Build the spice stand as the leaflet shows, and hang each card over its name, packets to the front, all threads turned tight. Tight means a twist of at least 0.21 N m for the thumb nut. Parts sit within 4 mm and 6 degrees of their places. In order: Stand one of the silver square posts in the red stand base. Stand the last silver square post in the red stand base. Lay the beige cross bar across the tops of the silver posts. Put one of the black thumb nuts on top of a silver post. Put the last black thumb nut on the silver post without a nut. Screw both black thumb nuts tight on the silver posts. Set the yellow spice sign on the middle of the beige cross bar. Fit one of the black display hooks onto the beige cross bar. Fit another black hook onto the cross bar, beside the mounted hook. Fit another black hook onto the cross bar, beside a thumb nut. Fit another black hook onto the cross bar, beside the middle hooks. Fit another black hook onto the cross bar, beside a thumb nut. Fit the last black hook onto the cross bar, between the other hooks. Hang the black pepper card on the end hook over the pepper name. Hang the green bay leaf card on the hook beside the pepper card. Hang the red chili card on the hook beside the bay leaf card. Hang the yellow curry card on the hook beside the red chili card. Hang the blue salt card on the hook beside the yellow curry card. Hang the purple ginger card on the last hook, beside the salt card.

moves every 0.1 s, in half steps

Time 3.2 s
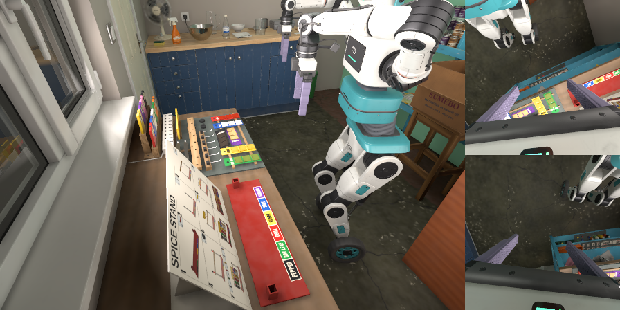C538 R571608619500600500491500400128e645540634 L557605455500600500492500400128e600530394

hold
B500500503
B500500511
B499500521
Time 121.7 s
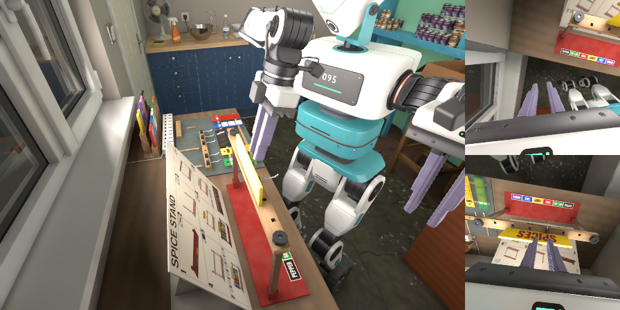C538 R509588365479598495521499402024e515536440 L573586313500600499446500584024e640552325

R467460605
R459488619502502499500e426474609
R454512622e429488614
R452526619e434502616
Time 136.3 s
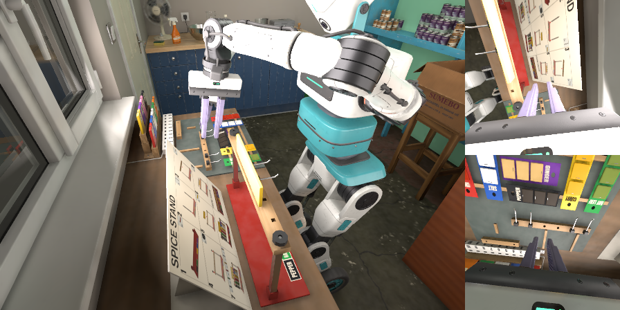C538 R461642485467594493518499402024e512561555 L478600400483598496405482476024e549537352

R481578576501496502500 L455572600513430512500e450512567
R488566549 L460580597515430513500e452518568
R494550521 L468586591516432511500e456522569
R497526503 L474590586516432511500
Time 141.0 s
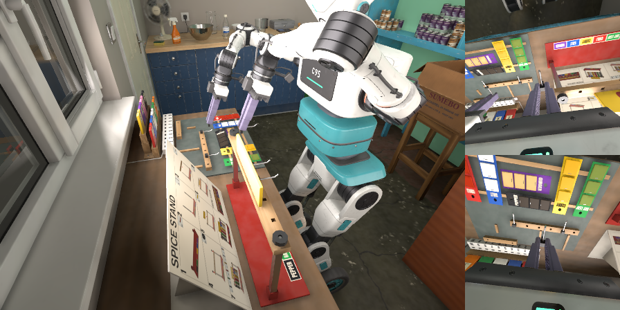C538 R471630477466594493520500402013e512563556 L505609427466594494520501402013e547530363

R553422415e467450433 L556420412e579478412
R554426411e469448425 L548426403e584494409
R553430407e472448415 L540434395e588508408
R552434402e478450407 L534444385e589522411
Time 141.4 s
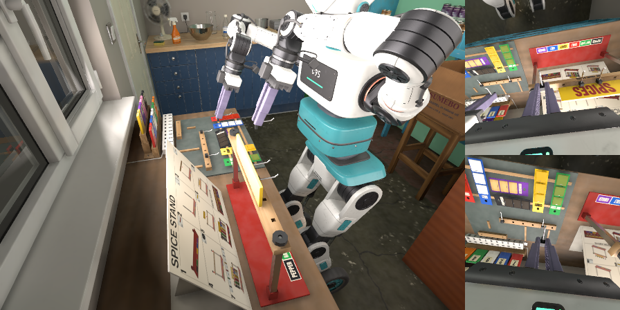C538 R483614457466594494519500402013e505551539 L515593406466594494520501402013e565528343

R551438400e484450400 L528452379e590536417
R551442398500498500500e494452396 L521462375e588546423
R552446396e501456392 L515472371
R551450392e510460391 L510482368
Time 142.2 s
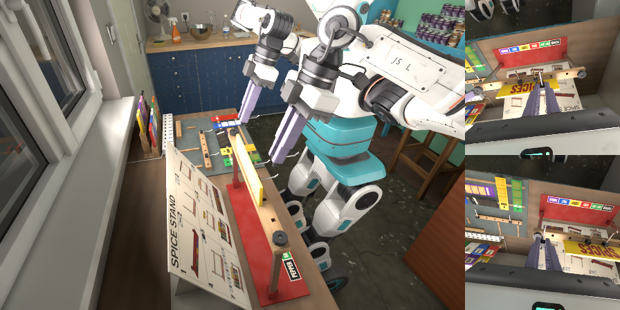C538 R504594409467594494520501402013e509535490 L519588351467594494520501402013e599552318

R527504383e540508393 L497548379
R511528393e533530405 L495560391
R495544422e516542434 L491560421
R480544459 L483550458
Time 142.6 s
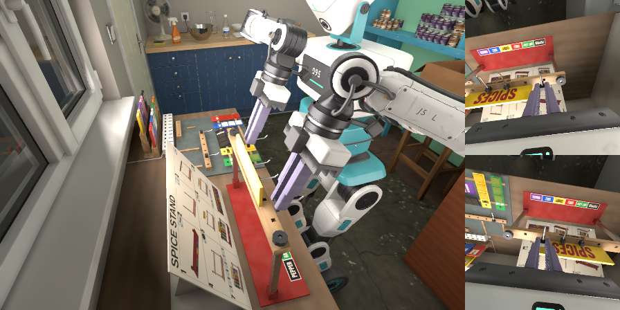C538 R506600389467594494520501402013e517540468 L518600331467594494520501402013e607563316

R479530488 L483530485
R488514499 L490512497
R496502501
hold
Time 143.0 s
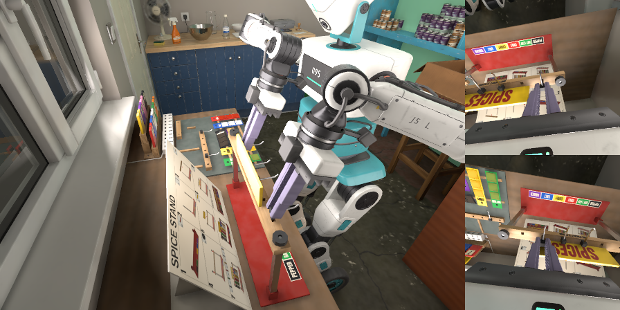C538 R504603389466594493520500402013e516543467 L516602330467594493520500402013e607563316

hold
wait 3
R498500501
hold
hold
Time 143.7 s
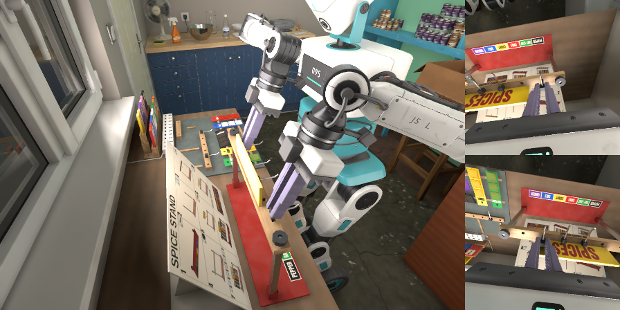C538 R504602389466594493520500402013e516543468 L516602330467594493520500402013e607564316

hold
R502502499 L502502501502498501500
R502504499e496510499 L504504501
R502506499e496512499 L502504501501500502500
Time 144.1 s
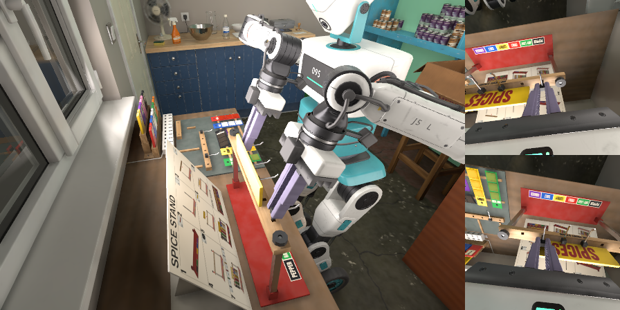C538 R504603389466594493520500402013e515543467 L516603330466594494521501402013e607564316

R502506501 L500504500
R500506500 L500508500
R500510500 L500512500
hold
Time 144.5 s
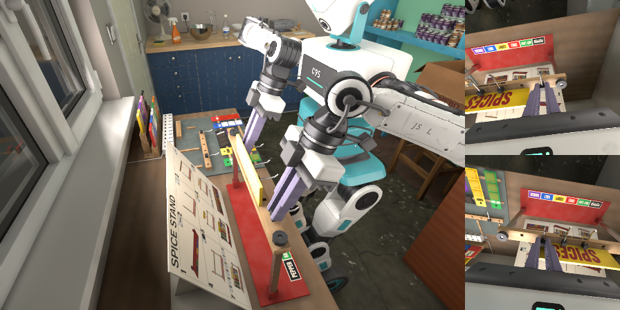C538 R504605389466594493520500402013e515545467 L516605330466594494521502402013e608565316

R500504500
L500500500
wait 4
R502500499
hold
hold
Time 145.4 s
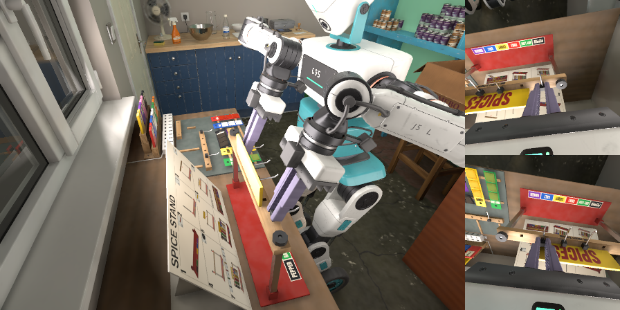C538 R504605389466594493520500402013e515545467 L516605330466594494521501402013e608565316

R500500500
hold
R500504500 L500504500
R500514500 L500512500
R500516500 L500516500
R500512500 L500514500
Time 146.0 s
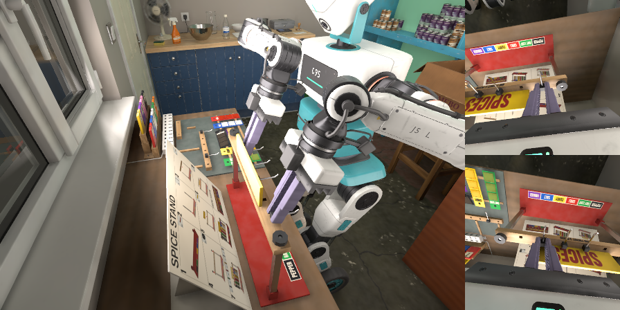C538 R504607389466594493520500402013e514546467 L516607330466594494521501402013e609566316

R500506500
L500502500
R500502500
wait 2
R500502500500500500511 L500502500501500498511
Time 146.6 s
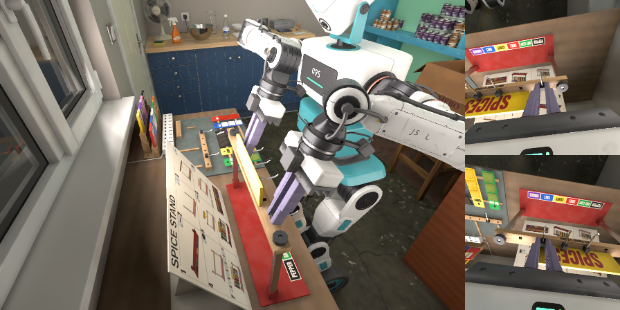C538 R504608389466594493520500402013e514546467 L516608330466594494521501402013e609566316

hold
hold
hold
L498500499
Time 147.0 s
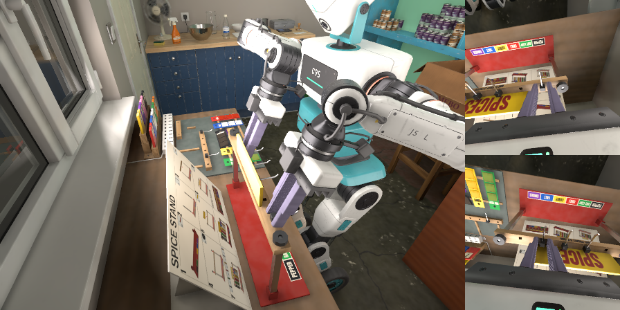C538 R504608389466594493520500402024e514546467 L516608330467594494521501402024e609566316

hold
R500486500
R500458500
R500454500 L501484502
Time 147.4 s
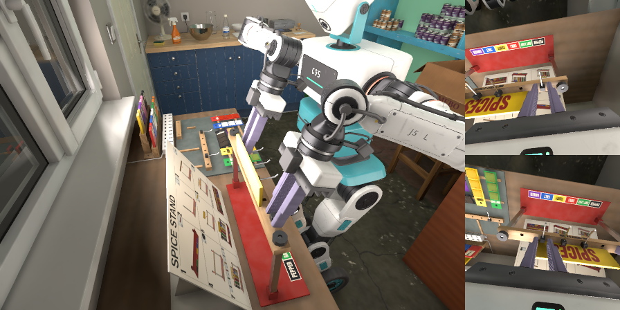C538 R504602389466594493520500402024e515545467 L516608330467594494521501402024e609566316

R500476500e502498499 L501458504
L501454504
L501476502
L500494500
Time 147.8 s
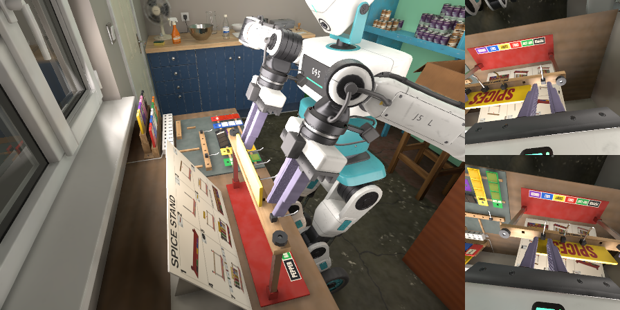C538 R504601389466594493520500402024e515544467 L517601331467594494521501402024e607564316

hold
hold
R498482520 L505490528
R495464546 L510478561
R489468584 L507468593
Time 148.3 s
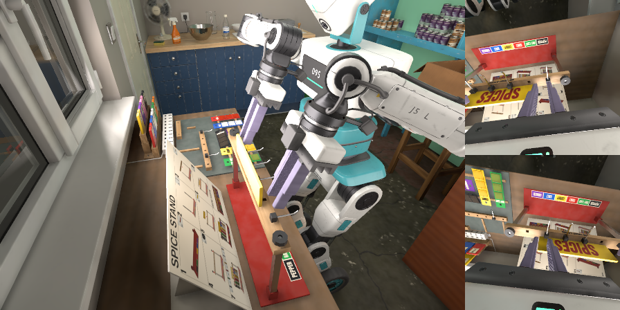C538 R504597393466594493520500402024e513542472 L517598337466594494521501402024e606562316

R484486610 L499464614e456448510
R475506620 L484466624500500500500e439432518
R468518622 L471470625e423424530
R460528620 L461478624
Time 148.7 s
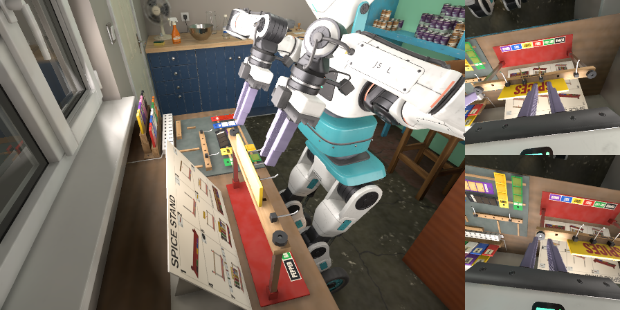C538 R500596415466594492521499402024e504542496 L516592360466594493521501402024e592548320

R457534617e479524621 L451486621
R454540614 L442496619
R452542611 L438504618
R451546609 L435514615e407462580
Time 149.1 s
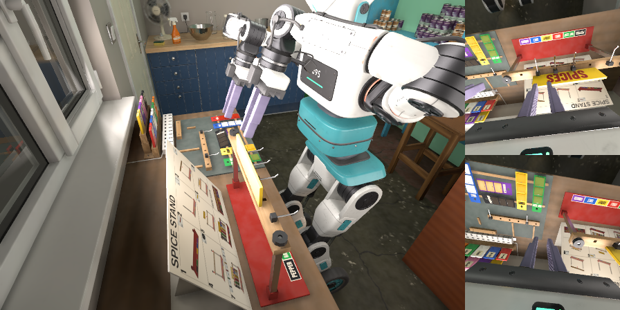C538 R489605443466594492521500402024e501549522 L503590389467594493521500402024e570536334

R451548607 L434524610e412472585
R450552604 L433536606e413488588
R449554600 L432546603e417502589
R449558600 L435558598499500502500e423514589
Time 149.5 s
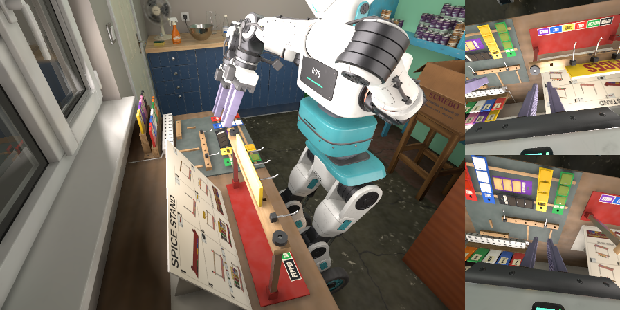C538 R478616466466594493521500402024e506559545 L489597413467594493521500402024e551532354

R450562598 L439566593e430524588
R451566594 L442576590e436536586
R449570592 L445586584e443544584
R450576588 L451594578e451552580
